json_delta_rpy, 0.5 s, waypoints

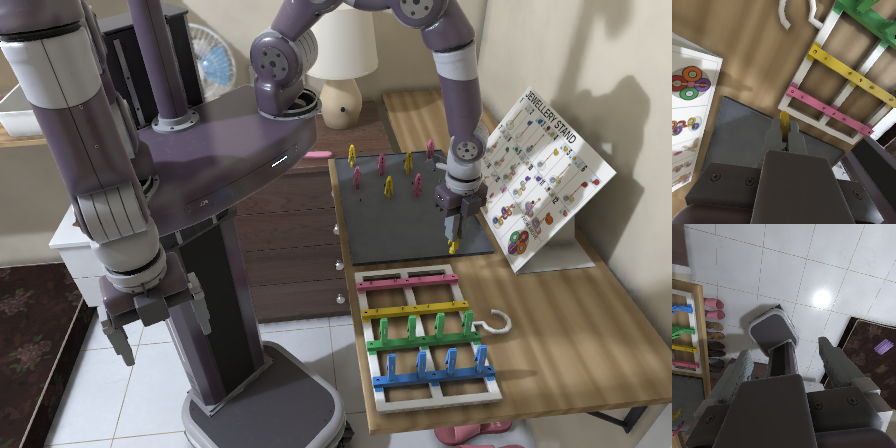R 281 -270 271, 1 0 -100, -34 -94 0, 94. L 391 333 125, 1 0 -100, -43 -90 -1, 11. Base. Camera 743 -407 802, -53 56 -63, 74 67 -3

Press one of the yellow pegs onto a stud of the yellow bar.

{"right": {"position": {"x": 0.1, "y": -0.6, "z": -0.2}, "rotation": {"roll": -0.1, "pitch": 0.0, "yaw": 0.5}}, "left": {"position": {"x": 62.6, "y": -87.1, "z": -1.4}, "rotation": {"roll": -0.4, "pitch": -0.3, "yaw": -16.7}, "grip": 0.00}, "base": {"forward": 0.4, "left": 0.1, "turn_left": -0.1}}
